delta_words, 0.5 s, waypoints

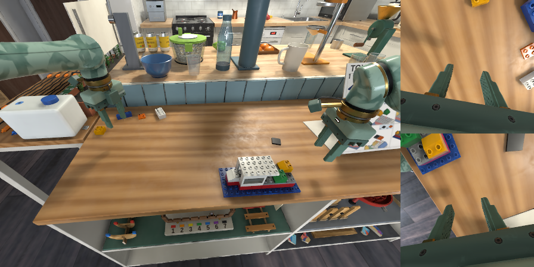R 360 343 308, -1 100 0, 10 0 100, 48. L -291 331 437, 1 100 0, 43 0 90, 49. Base. Head 10 42. Camera 434, 0 67 74, 100 0 0

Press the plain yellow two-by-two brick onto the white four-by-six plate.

R right 0 L left 116 down 36 away 47 ccw 28 B500500500
